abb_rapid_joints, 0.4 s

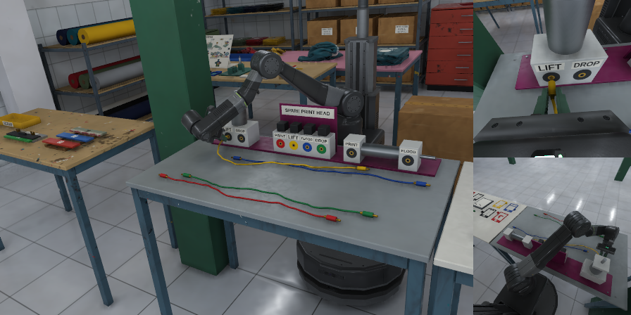R joints 35 65 52 -28 107 -32, 411 -438 57, -79 0 -62, 0 100 0, 14. Torso joints 423. Base. Camera 1737 578 684, -75 -53 -40, -54 83 -11
MoveAbsJ [35.0,65.0,52.4,-28.0,106.6,-32.0], vmax, fine, tool0;
g_MoveTo 14.4;
Set_torso [423.4];
Set_base [0.0,0.0,0.0];

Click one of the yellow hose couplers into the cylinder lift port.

MoveAbsJ [35.3,64.5,53.6,-28.2,106.0,-31.9], vmax, fine, tool0;
g_MoveTo 0.0;
Set_base [0.2,0.0,0.0];
